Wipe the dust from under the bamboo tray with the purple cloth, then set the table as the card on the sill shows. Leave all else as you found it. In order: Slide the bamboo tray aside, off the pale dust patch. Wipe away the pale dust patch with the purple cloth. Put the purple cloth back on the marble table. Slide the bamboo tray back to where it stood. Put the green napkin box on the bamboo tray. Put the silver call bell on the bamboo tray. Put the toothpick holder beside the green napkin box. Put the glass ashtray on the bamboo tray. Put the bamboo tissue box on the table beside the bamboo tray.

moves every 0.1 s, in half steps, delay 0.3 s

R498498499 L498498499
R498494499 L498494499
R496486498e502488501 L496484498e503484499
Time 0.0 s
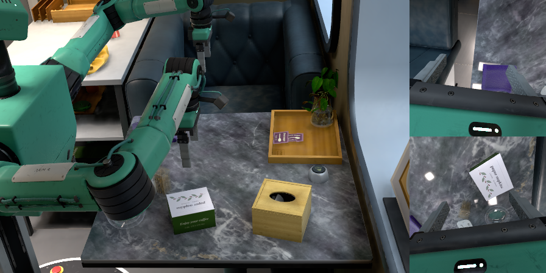C532 R476686534500600501485501401110e448643445 L485683659500600500486500401110e405650702

R496472498e502474501 L496470498e503470499
R497458496e502460501 L497456496e503456499
R497448496e501454503 L497448496e504450497
R498440499e500450504 L498438499e504446497
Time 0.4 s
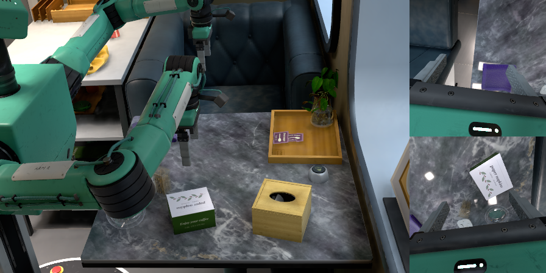C532 R476684534499600501485500401110e448642445 L485681659500600500486500401110e405649702

R498448499e501456503 L498448499e504452497
R498456499e501460503 L498454499e503456499
R498458499e502462501 L498458499e503458499
R498456499e502460501 L498454499e503454499
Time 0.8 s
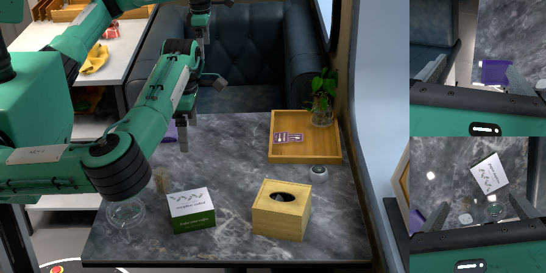C532 R476673534499600501485500401110e448632445 L485670659500600500486500401110e405640702

R496454498e502456501 L496452498e503452499
R496452498e502454501 L497452496e503450499
R496452498e501454503 L497452496e503450499
R499454497e501456503 L496454498e503452499
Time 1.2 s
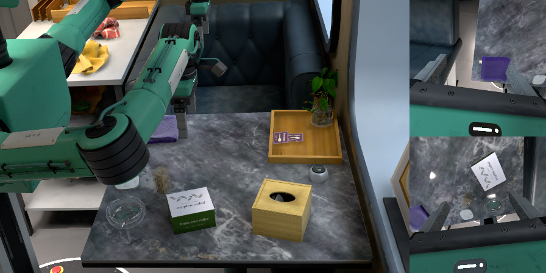C532 R476665534499600501485500401110e448623445 L485661659500600500486500401110e406631702

R499456497e502458501 L498454499e503454499
R498458499e502460501 L498456499e503454499
R496466498e502464501 L496464498e502456501
R496478498e502476501 L496476498e500470500
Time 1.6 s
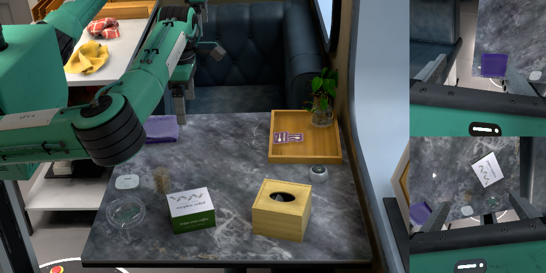C532 R476655534499600501485500401110e448613445 L485652659500600500486500401110e405621702

hold
hold
hold
hold
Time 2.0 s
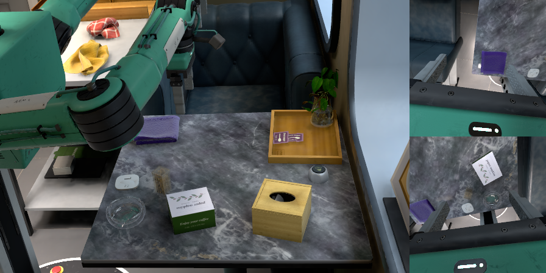C532 R476649534499600501485500401110e448606445 L485646659500600500486500401110e405613702

hold
B500500497
B503500486
B507501468
B510501453
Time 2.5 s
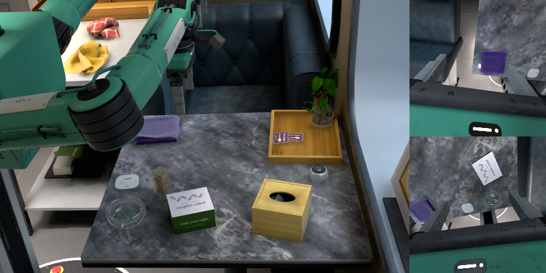C532 R476649534499600501485500401110e448606445 L485646659500600500486500401110e405613702

B511501448
B509501454
B506501469
R493494504
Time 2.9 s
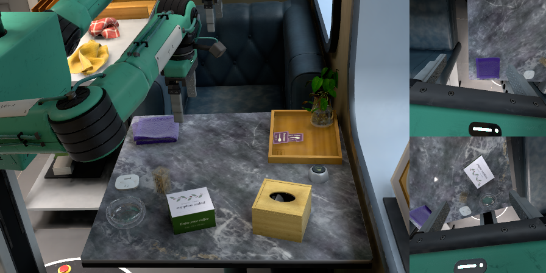C532 R477649522499600501475500403110e442606437 L498646645500600500476500403110e420613697

hold
hold
hold
hold
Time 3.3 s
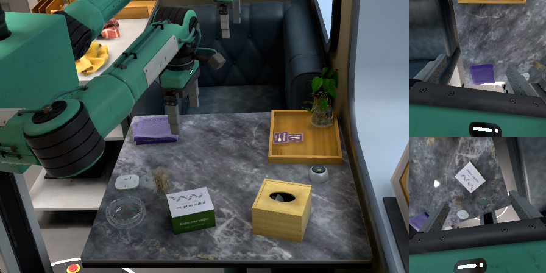C532 R476649512500600501468501405110e434605429 L507645633500600500469500405110e436613690

R490498483 L504510495500510500460
R477498469 L510524492500520500460e512504495
R465498447 L520542487500534500460e519504491
R455498428 L528558483500546500460e526504486
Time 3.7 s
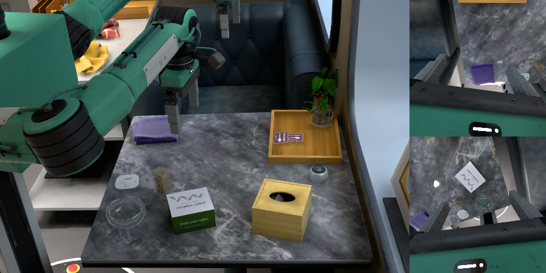C532 R476649512499600501468500405110e434605429 L507646633500600500469500405108e436613690

R449498414 L535570478501554498474e529504485
R444498410 L537574479501558498500e534502480
R444500408 L539576479501562498500e537508479
R444498408 L539576479500562500500
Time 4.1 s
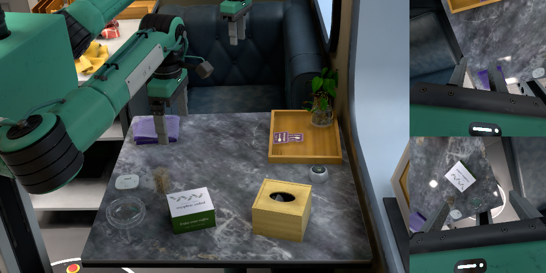C532 R469649500500600501468501405110e427607420 L512656631499600500444500417034e439614689

R444498408 L539578479500560500500
R444500410 L539576478499560498500
R446500415 L539576478499562498500
R451498422e418512457 L539576479500560500500
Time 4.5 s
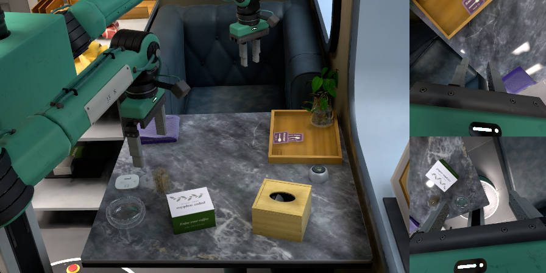C532 R458649481500600501469501405110e411609404 L521673627499600500414500449034e446615685

R462498440e436506470 L536572481500556500500
R476500460 L532564482501550498500
R486500482 L524548488499538498500
L515530492498526499500e522504479
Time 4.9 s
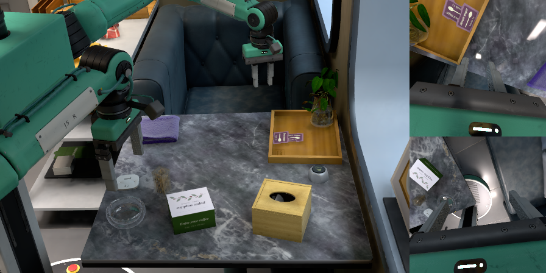C532 R448649464500600501468501405110e393613393 L530689622499600501401499490034e455616678

L507512496500514500500e514498485
L501500498e509494490
R498498499 Le503498497
hold
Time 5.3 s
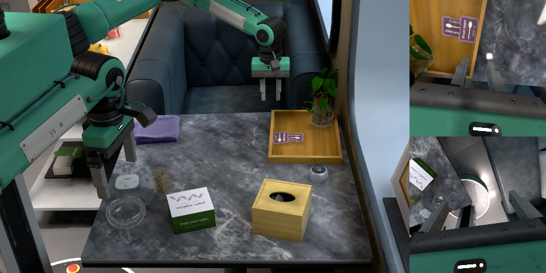C532 R446649461500600501469501405110e386614390 L534699620499600500401499515034e461618673

hold
hold
hold
R496498499
L496494499
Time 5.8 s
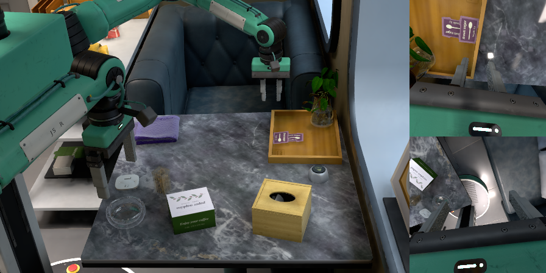C532 R446649461500600501468501405110e387614390 L535699620500600500401500516034e462618672

R496496499
hold
hold
hold
L499510504
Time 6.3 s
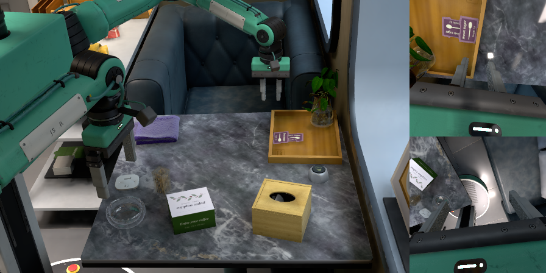C532 R446649460500600501469501405110e387614390 L534699620500600500401500516034e462618672

L499526510
L501546519
L503560526501498498500e501534502
L504574532
L503580534500498500500
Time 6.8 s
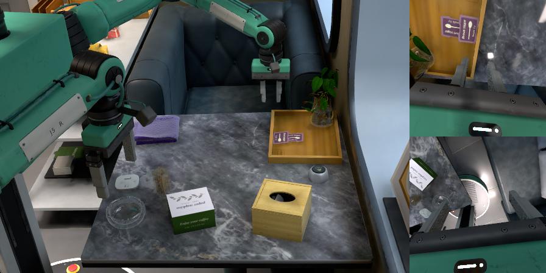C532 R446649460500600501468501405110e387613390 L535701620500600500401500516034e462619672

L501574527
L502564517
L500546508
L498530501
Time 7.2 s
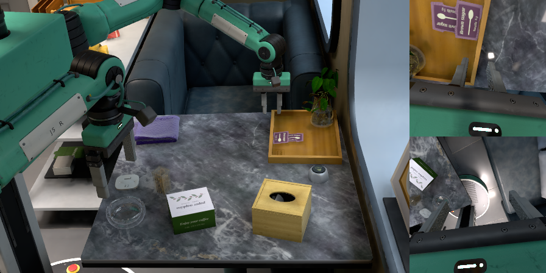C532 R446649461500600501469501405110e386613390 L536716627500600500401500515034e463626673

L498514501
hold
hold
L498496499500500500466
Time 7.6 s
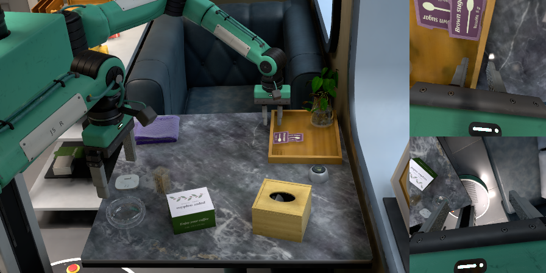C532 R446649460500600501468501405110e386613390 L536727629500600500401499514034e464630671

hold
hold
hold
hold
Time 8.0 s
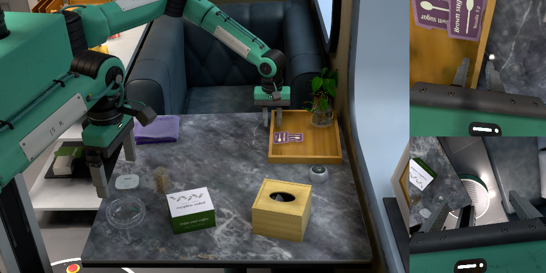C532 R446649460500600501469501405110e386613390 L536728629500600500401500514019e464630671

hold
L486498498
L473498499e491494510
L456498501500500500500e482492520
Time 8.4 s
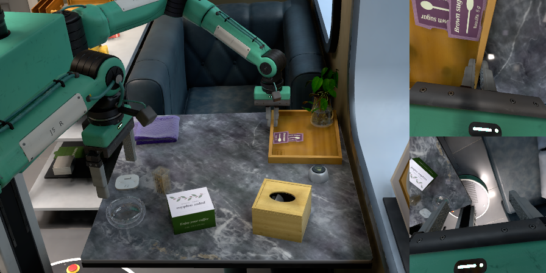C532 R446649460500600501469501405110e387613390 L536728629500600500401500514010e464630671

L444496501e474496528
L431496502500498500500e463500536
L423498502e457506538
L419496501e450508538
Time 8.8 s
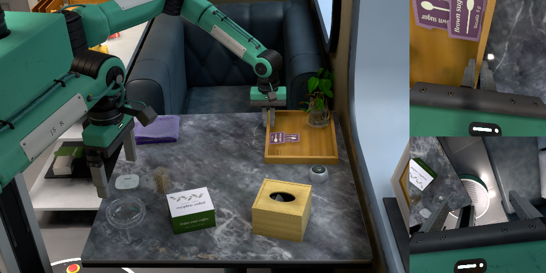C532 R446649460500600501469501405110e386613390 L532728629500600500401500514010e462629673

L419496501498500501500
L419496501498498501500
L417496500
R496500499 L417496500
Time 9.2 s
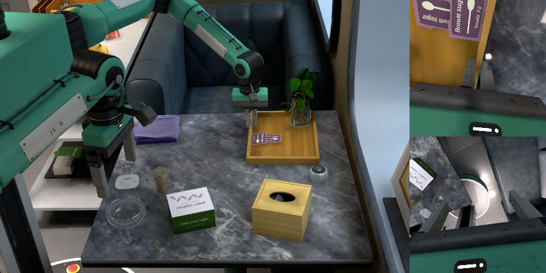C532 R446649461500600501468501405110e386614390 L517728630501600501401501513010e452630682

L419496501498498501500
L419496501
L417496502
L418496503498498501500
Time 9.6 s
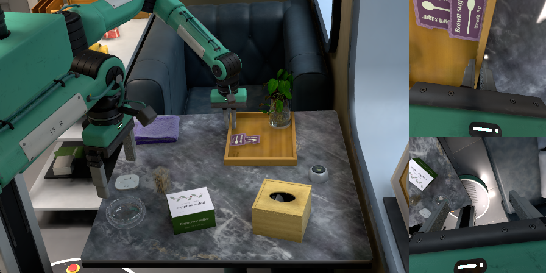C532 R446649461500600501469501405110e387614390 L501728630501600501401501512010e441631689

L423496502
L432496500
L442496499
L457496499
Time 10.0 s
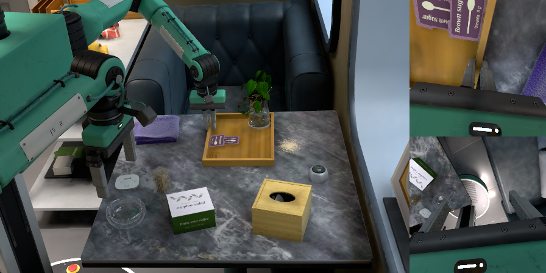C532 R446649461500600501469501405110e387614390 L484728631501600501401501510010e429632695

L469496498498498501500
L484496500
L492496500498500501520
hold
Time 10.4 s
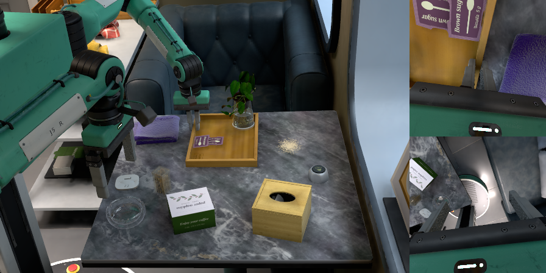C532 R446649461500600501468501405110e387614390 L472728632501600501400501510010e421632698

hold
hold
hold
hold
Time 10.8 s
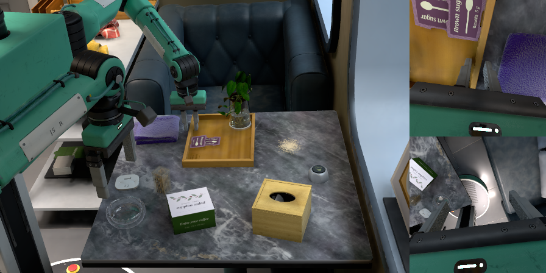C532 R446649461500600501468501405110e387614390 L470728632500600500400500510030e420632698

hold
L498482499
L496464499
L483444502499496502500e458506509
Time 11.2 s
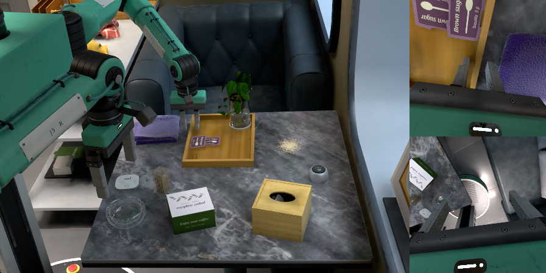C532 R446649461500600501469501405110e387614390 L470728632500600500400500509030e419632698

L464438503499494504540e442510513
L434448507495488509540e421510516
L408468510492484512530e408504512
L400480510492484514500e402504509
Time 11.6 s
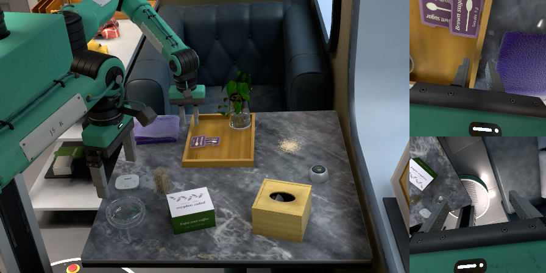C532 R446649460500600501469501405110e387614390 L469722632499600500400499508030e415632699

L409484508494486513500e410504504
L432488506495488511500
L453492504498492508500
L477494502499496504500
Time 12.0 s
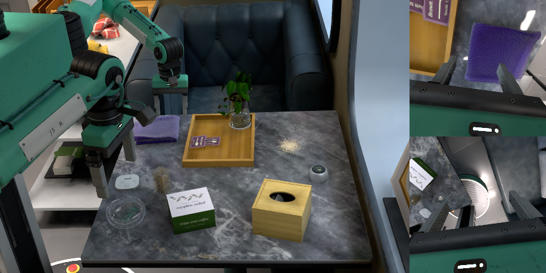C532 R446649461500600501468501405110e387614390 L453714634492600495400492499075e396634702

hold
L498498501
hold
L498502499
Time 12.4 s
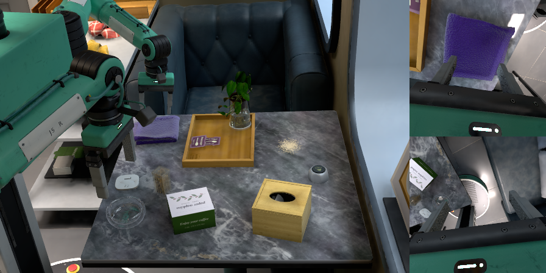C532 R446649460500600501468501405110e387614390 L442712635487599492401487493075e385634702

L499518498501504496500
L499536498504506493500
L499556498508508488500e529496502
L499566498509506484500e544492499
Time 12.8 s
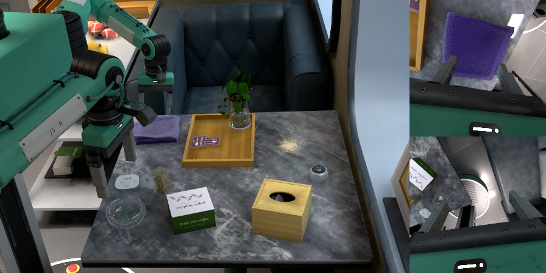C532 R446649461500600501469501405110e387614390 L442712635487599492401486493075e384634702

L501558498508504486500e549480501
L500542500507502489500e548482501
L500520500504500493500e532488498
hold
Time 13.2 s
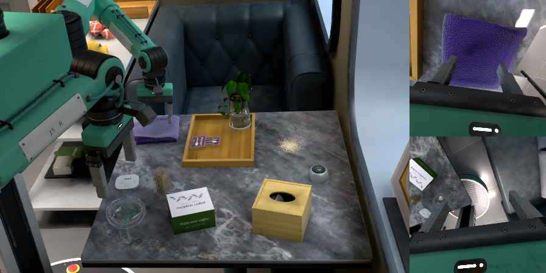C532 R446649460500600501468501405110e387614390 L442723634495600497400495497075e390632702

L498504499501500498490
L498504499500500500490
L498504501500500500493
hold
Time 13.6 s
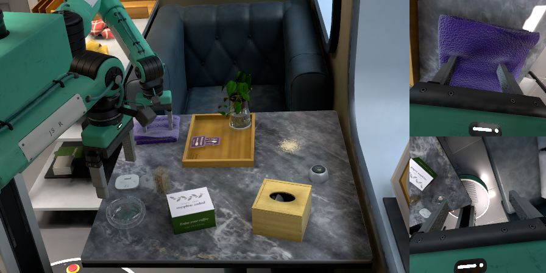C532 R446649460500600501469501405110e387614390 L443728634500600500400500498075e396629702

hold
hold
L499504502499500502490
L499504502499500502490
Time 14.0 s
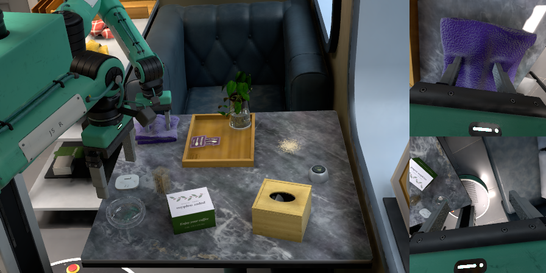C532 R446649460500600501468501405110e387614390 L443728634501600500400501498058e396630702

L499504502500500500490
L498504501500500500490
L498504501500500500490
hold
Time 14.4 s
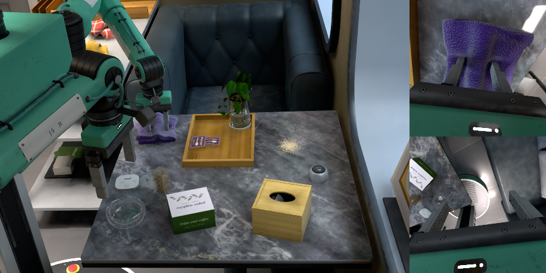C532 R446649460500600501468501405110e387614390 L443728634500600500400500498048e396630702

hold
hold
L498504501500500500490
L498504501500500500490
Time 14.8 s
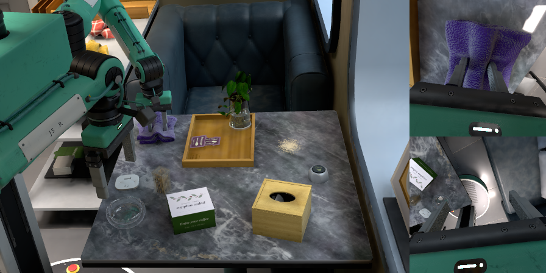C532 R446649460500600501468501405110e387614390 L443728634500600500400500498039e396629702

L498504501500500500491
hold
L499506502499500502490
L499506502499498502490
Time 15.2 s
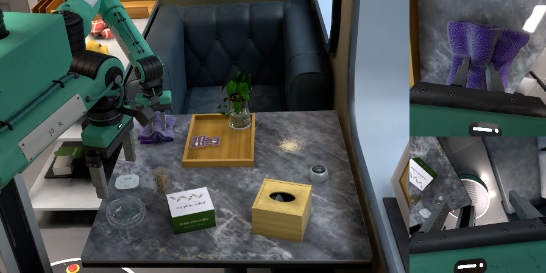C532 R446649460500600501469501405110e387614390 L443728634500600500400500498030e396629702

L499506502500498500491
L498506501500500500491
L498506501500500500492
L498506501500500500492
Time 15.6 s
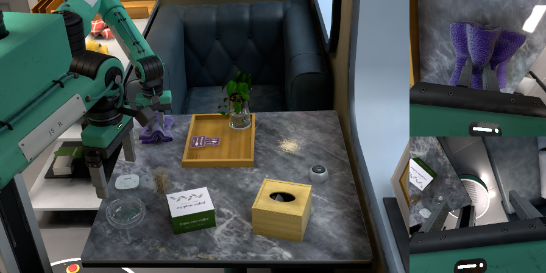C532 R446649460500600501469501405110e387614390 L443728634500600500400500498018e396629702

L498506501499500502492
hold
hold
hold
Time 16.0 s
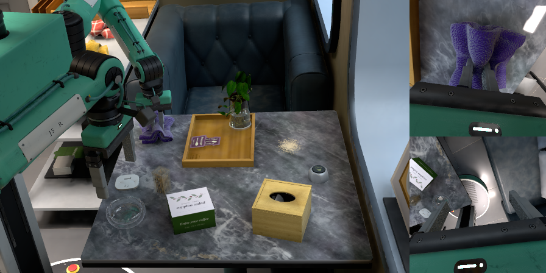C532 R446649460500600501469501405110e387614390 L443728634501600500400501498017e396629702

hold
hold
hold
hold
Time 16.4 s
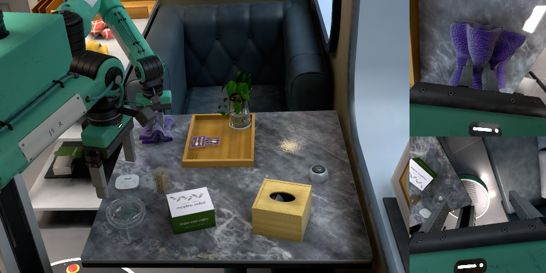C532 R446649460500600501469501405110e387614390 L443728634500600500400500498016e396629702

hold
hold
hold
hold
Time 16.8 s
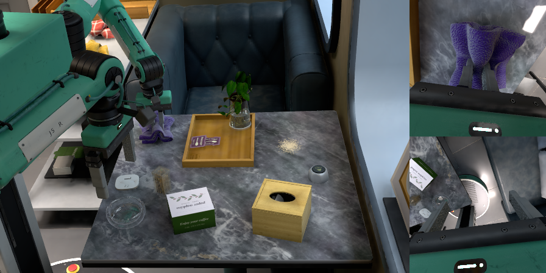C532 R446649460500600501469501405110e387614390 L443728634500600500400500498016e396629702

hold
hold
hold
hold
